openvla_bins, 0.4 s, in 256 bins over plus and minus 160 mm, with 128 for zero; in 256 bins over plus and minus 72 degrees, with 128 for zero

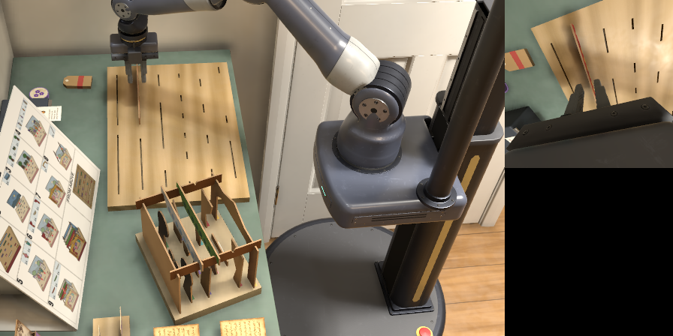R -288 -227 1802, -5 67 74, 99 -7 13, 22. Base. Camera 1283, 6 -67 -74

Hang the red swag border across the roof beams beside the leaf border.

128 132 132 128 128 128 51 128 128 128
